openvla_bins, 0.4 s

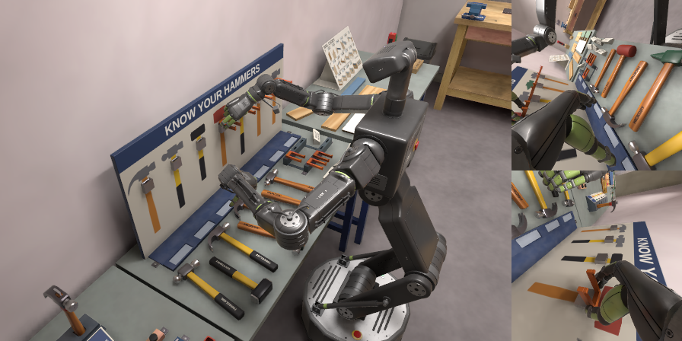R -112 -198 1605, -56 36 75, -53 54 -65, 40, tips 15 19 124, 23 74 125, 6 74 126, -10 43 56, -22 42 51. L -47 95 1459, -24 59 77, -67 47 -57, 96, tips 15 12 123, 21 -106 124, 4 -106 125, -13 -107 122, -28 -104 102. Base. Camera 1186, -2 -78 -62

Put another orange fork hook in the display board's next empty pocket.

128 126 127 128 128 128 127 126 101 134 129 144 131 128 142 131 128 128 128 128 128 128 128 128 128 128 128 128 255 128 128 128 128 128 128 128 128 128 128 128 128 128 128 128 128 128 128
